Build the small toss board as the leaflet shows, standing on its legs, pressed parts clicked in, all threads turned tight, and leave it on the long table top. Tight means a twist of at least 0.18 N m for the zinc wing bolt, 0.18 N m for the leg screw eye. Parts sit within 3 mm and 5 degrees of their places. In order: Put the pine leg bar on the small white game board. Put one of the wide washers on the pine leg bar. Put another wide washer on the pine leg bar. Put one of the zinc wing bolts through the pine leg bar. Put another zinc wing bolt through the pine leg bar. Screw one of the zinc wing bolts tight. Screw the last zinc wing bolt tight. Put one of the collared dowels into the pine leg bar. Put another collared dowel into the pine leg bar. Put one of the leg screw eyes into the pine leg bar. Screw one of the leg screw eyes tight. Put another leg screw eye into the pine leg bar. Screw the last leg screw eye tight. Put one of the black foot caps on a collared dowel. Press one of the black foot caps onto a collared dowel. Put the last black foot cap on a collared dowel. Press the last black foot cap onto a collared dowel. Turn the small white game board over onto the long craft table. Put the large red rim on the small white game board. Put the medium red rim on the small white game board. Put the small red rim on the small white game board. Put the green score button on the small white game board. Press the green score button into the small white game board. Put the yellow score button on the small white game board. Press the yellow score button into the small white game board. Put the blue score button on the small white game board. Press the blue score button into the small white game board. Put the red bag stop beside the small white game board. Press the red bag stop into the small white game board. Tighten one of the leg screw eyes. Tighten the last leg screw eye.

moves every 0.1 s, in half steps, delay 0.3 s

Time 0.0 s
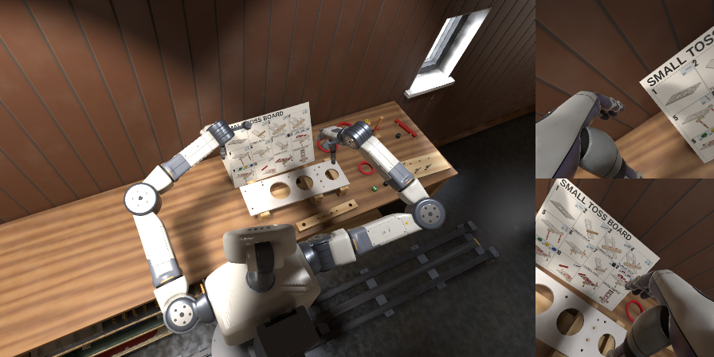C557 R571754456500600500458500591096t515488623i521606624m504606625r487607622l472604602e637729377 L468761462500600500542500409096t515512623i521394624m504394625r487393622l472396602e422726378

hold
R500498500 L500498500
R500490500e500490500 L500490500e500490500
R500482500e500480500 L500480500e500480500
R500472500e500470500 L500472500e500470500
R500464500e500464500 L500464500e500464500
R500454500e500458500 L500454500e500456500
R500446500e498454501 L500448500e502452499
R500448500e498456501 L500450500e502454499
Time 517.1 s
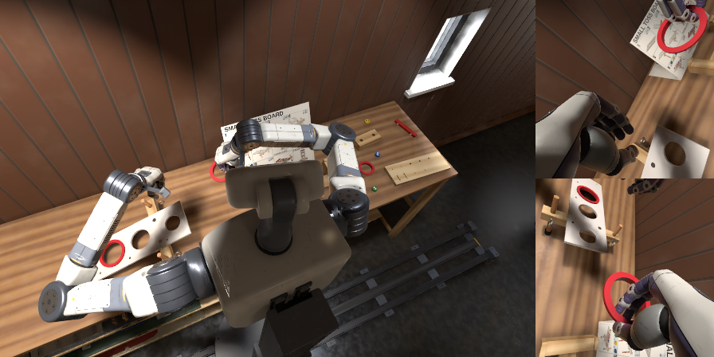C557 R482741420525596514404524512006t514536624i523557625m506556625r490543556l478542551e572715435 L423741394499600500483500401015t515468624i521439625m504438626r488438621l473436609e388730307

B500539500
B500533501
B500526501
B500518500
B500509500
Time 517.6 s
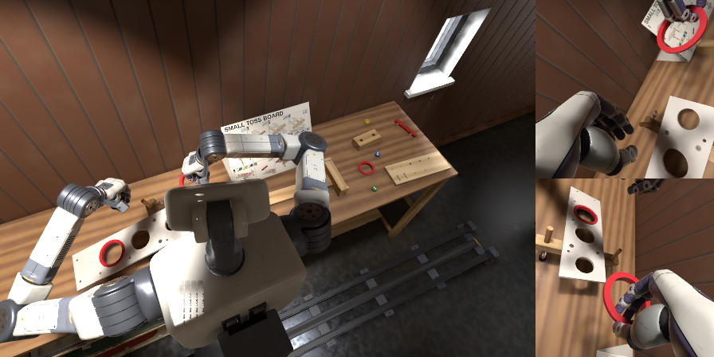C557 R459741409525596514404524512006t514536624i523557625m506556625r490543556l478542551e547715424 L400741383500600500483500401015t515468624i521439625m504438626r488438621l473436609e363730295

hold
hold
hold
hold
hold
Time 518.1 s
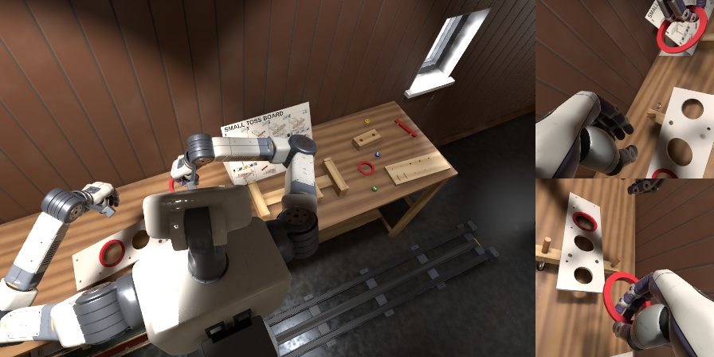C557 R453741406525596514404524512006t514536624i523557625m506556625r490543556l478542551e539715421 L394741380499600500483500401015t515468624i521439625m504438626r488438621l473436609e355730291

hold
hold
hold
R489514495 L491518497502500499500
R472532487 L473540492502500496500
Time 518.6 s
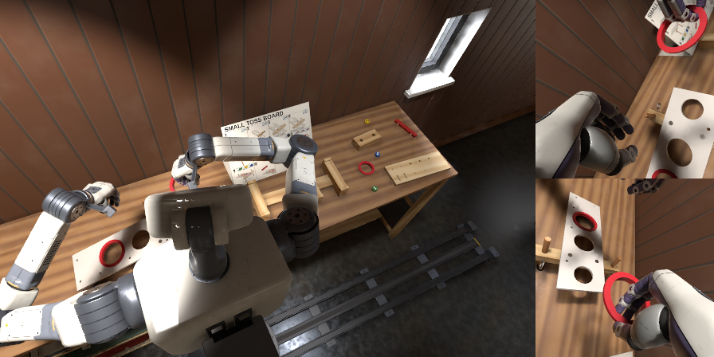C557 R453741406525596514403523512006t514536624i523557625m506556625r490543556l478542551e539715421 L394741380499600500483500401015t515468624i521439625m504438626r488438621l473436609e355730292

R448556477 L450570483503498493500
R431574469 L435592478503496491500
R422584463 L429604475505498489500
R422588463 L429606475505498489500
R422590465 L429608475505496489500
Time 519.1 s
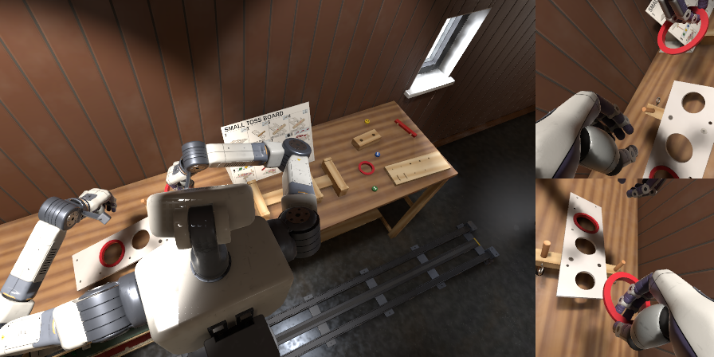C557 R446750403525596513404524512006t514536624i523557625m506556625r490543556l478542551e534719420 L388751378503600501484502401015t515468624i521439625m504438626r488438621l473436609e356729282

R425588466 L430608477505496489500
R422590465 L427610476505498489500e523520473
R421590464 L427608476505498489500
R421588464501502502500 L429606475506496491500
R424588464 L429608475506496491500
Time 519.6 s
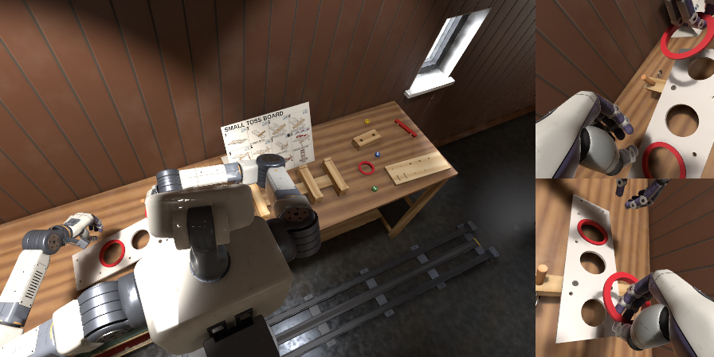C557 R426772394525596513404524512006t514536624i523557625m506556626r490543556l478542551e516730413 L370779372513599505487507401015t515468624i521439625m504438626r488438621l473436609e359727265

R427586466 L430608477505498489500
R435582471e444520451 L432604478503498491500
R459570482 L439598480504498492500
R484556494 L448588484504498495500
R498538501 L473566492
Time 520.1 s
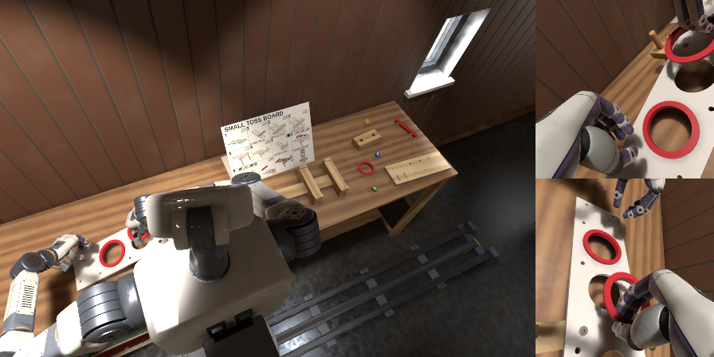C557 R406795385526596513404524512006t514536624i523557625m506556626r490543556l478542551e499739400 L351807367523597510490513401015t515468624i521439625m504438626r488438621l473436609e366739266

R504524502 L494546499500500500500
R504510502 L506532501
L506526501
L504522502
R500500500t500516495m500490495 L502516503
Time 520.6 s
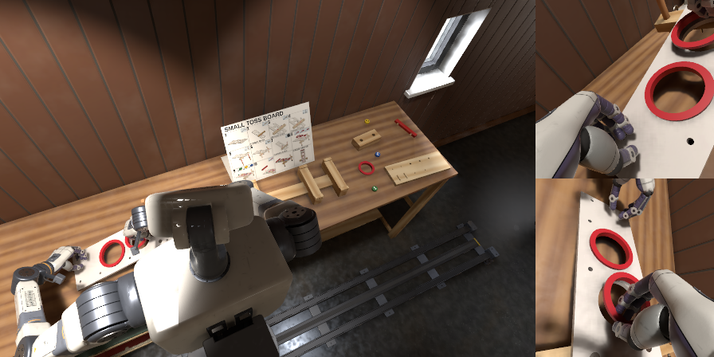C557 R403806383525596514404524513006t514536624i523557625m506556626r490543556l478542551e494742394 L343825364527596513492515402015t515468624i521439625m504438626r488438621l473436609e372749277

L502510503
L503508501
hold
hold
L503508501
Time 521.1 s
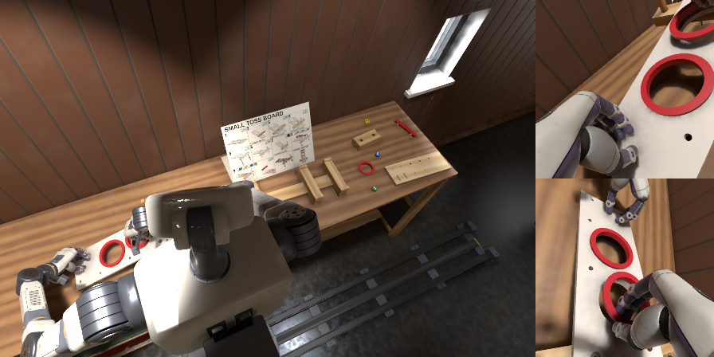C557 R403806383525596514404523513006t514535625i523557625m506556625r490543556l478542551e494743394 L344828365526596513492515402014t515468624i521439625m504439625r488438621l473436609e374751280

Lt500499501
Li499499501m499500500
R502502499t501517494
R505504497
R508508497501500497500
R506510498 Li500499500m501500500
R503510501
R502508503
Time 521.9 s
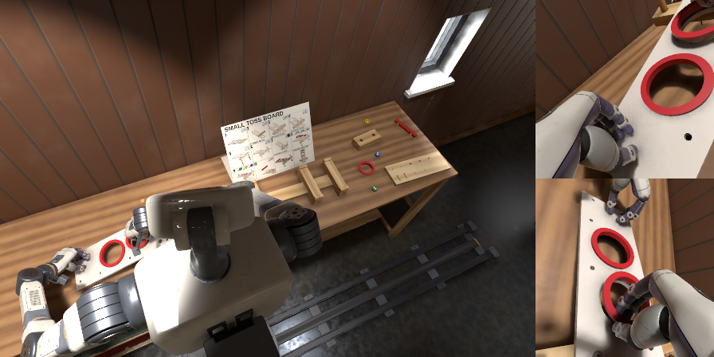C557 R404806383525596514404523513006t514535625i523557625m507556625r490543556l478542551e495743394 L344828365526596513492515401014t515467625i521439626m503439625r488438621l473436609e374751280

Lt500500499
R502502503
R501502504
R498504504 Li501499500
R497504502
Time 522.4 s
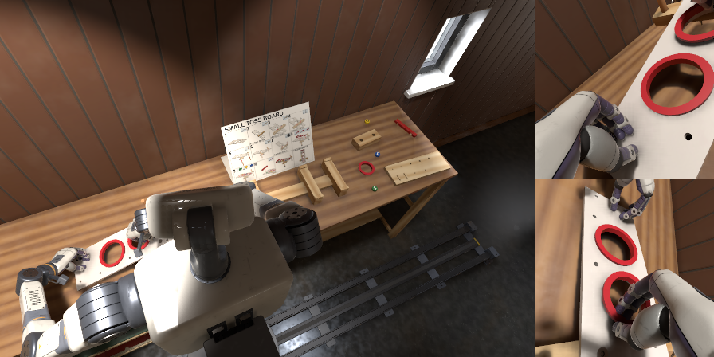C557 R405808383526596514404524513006t514535625i523557625m507556625r490543556l478542551e495744394 L344828365526596512492515401014t515467625i521439626m504439625r488438621l473436609e374751280

R497504499
R501502497t502517494m499490495 Lt499500500
R502502496
R503502498
R502500503
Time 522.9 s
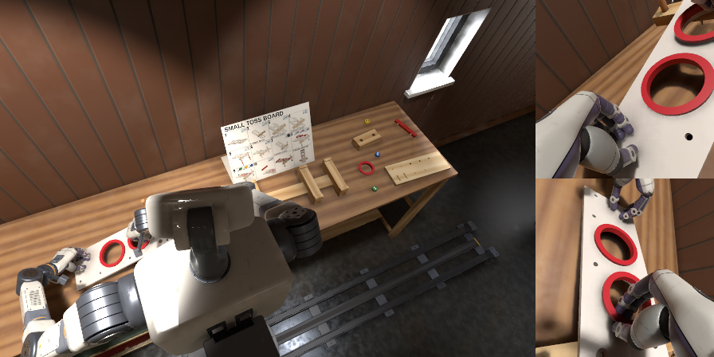C557 R405808383526596514404524513006t514535625i523557625m507556625r490543556l478542551e495744393 L344828365526596513492515402014t516468624i521439625m504439625r488438621l473436609e374751280

hold
R499502503
R498502501t501508498i500496499m500494498 Lt498500501
R498502501t499500500i500501500m500499500 Lm499500500
Rt500498500i500502500m500502500
